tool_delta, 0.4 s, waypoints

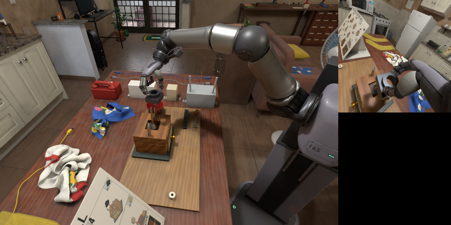R -63 374 564, 14 91 -38, -94 0 -35, 36, tips 12 14 104, 20 62 105, 5 63 105, -9 35 47. Base. Camera 1501, -1 65 76, 100 1 0

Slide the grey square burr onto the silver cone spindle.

R521523513509500479485t502518496i499491498m501490497r500501499 B500500500
